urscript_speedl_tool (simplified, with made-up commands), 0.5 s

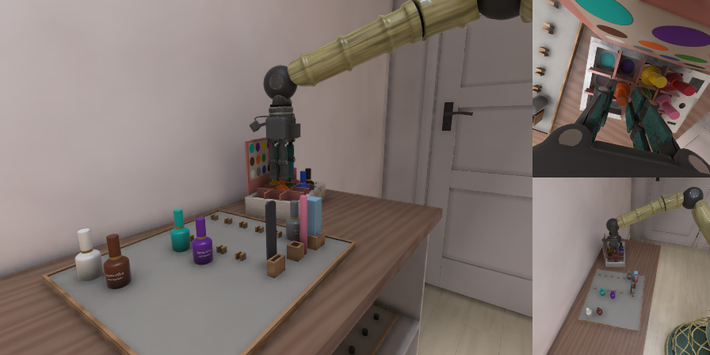R 39 151 766, 0 100 0, 45 0 89, 26. Camera 256, -1 21 98, 100 3 0

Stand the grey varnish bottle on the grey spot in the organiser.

speedl(in_tool([-0.025, -0.040, -0.063, 0.00, 0.00, 0.03]), a=5)
rq_move(183)
